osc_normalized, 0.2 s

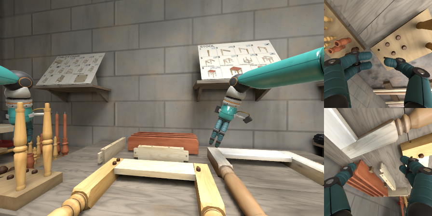R 731 -105 825, 23 28 -93, -93 36 -12, 98, tips 0 -58 145, 12 56 147, -12 57 147. L 506 618 813, 12 14 -98, -60 -78 -19, 23, tips 0 21 129, 12 -20 130, -12 -20 130. Base. Head 12 0. Camera 180 19 955, 98 21 -1, 21 -98 0

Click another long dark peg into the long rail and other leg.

[0.000, 0.000, 0.000, 0.000, 0.000, 0.000, -0.56, 0.000, 0.000, 0.000, 0.000, 0.000, 0.000, 0.000, 0.000, 0.000, -0.159, -0.084, -0.205, -0.049, 0.102, 0.179, 0.63, 0.000, 0.000, 0.000, 0.000, 0.000, 0.000, 0.000, 0.000, 0.000, 0.000, 0.000, 0.000, 0.000, 0.000]
